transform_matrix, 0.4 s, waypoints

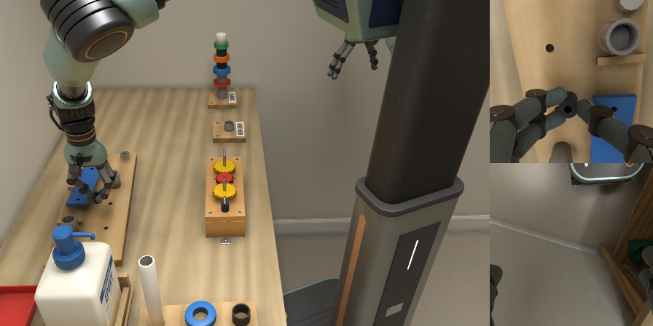R 395 -211 188, 0 0 -100, 0 100 0, 126, tips 0 -75 146, 12 74 147, -12 74 147. L 234 590 84, -1 1 -100, 42 91 0, 8, tips 0 13 145, 12 -12 147, -12 -12 146. Base. Camera -624 593 751, 74 -33 -59, -40 -92 1
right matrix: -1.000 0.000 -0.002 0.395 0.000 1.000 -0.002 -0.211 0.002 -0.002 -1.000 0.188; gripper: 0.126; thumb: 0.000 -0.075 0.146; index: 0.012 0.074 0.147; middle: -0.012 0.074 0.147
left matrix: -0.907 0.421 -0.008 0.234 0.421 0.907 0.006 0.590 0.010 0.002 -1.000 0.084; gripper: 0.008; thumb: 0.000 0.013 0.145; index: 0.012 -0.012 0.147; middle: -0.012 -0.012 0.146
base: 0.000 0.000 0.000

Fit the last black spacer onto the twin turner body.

right matrix: -1.000 0.000 -0.003 0.395 0.000 1.000 -0.001 -0.211 0.003 -0.001 -1.000 0.188
left matrix: -0.960 0.280 -0.009 0.263 0.280 0.960 -0.016 0.441 0.004 -0.018 -1.000 0.106; gripper: 0.000; thumb: 0.000 0.006 0.143; index: 0.012 -0.007 0.145; middle: -0.012 -0.007 0.144
